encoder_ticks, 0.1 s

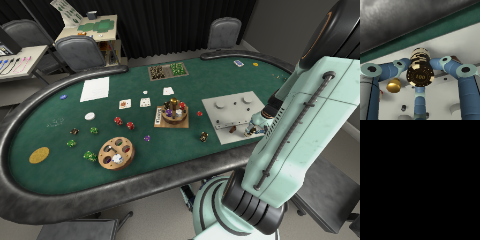R joints 61 24 123 16 30 -102, 171 -357 857, 0 0 -100, 89 46 0, 33, tips 0 -24 145, 21 13 145, -21 12 145. Torso joints 241. Base. Camera 39 179 1477, 51 -25 -83, -44 -90 0
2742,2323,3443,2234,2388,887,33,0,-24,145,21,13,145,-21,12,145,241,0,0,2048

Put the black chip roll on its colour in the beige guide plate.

2745,2302,3439,2223,2413,897,19,0,4,129,-13,-8,120,14,-8,120,241,0,0,2048
